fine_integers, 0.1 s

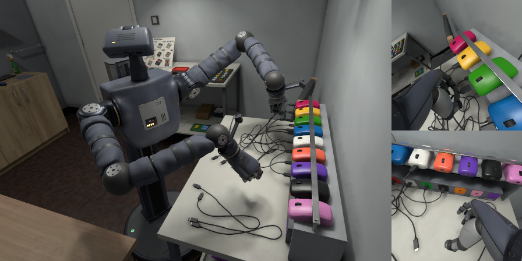R 522 117 92, -35 34 -87, 92 30 -26, 50, tips 15 2 124, 15 91 125, 6 43 74, -10 40 66, -21 39 59. L 454 441 139, 23 -8 -97, 47 -86 18, 0, tips 17 -38 107, 19 -52 109, 7 -45 62, -10 -43 56, -22 -42 51. Base. Camera 947 -410 672, -69 51 -51, 63 77 -8
52206,11651,9152,-16134,-20802,-726,4978,1520,229,12439,1541,9077,12510,598,4338,7436,-1006,4030,6622,-2101,3884,5928,45362,44122,13944,28971,7596,3028,0,1738,-3811,10701,1898,-5167,10868,692,-4487,6211,-992,-4324,5574,-2187,-4161,5088,0,0,0

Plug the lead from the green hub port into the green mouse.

52234,11670,9131,-16135,-20801,-721,4994,1496,255,12446,1548,9045,12506,596,4339,7445,-1015,4037,6682,-2069,3882,5936,45676,44336,13925,28971,7598,3033,31,1860,-4737,10187,2099,-4167,10168,689,-4491,6205,-1001,-4344,5538,-2155,-4160,5094,1,0,1
